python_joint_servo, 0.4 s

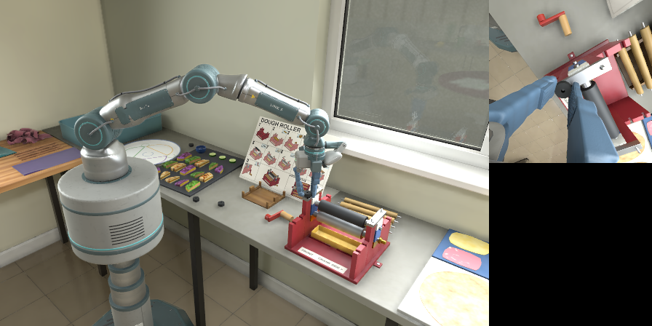R joints 131 60 53 0 67 78, -451 -557 189, 0 0 -100, -48 -88 0, 25. Torso joints 253. Base. Camera -1288 225 838, 77 -47 -43, -53 -85 0
arm.servo_j([2.284, 1.047, 0.920, 0.001, 1.169, 1.357])
arm.gripper.move(0.025)
torso.move(0.253)
base.move(0.000, 0.000, 0.000)

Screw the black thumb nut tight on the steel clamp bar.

arm.servo_j([2.292, 1.043, 0.927, 0.000, 1.167, 1.780])
arm.gripper.move(0.015)
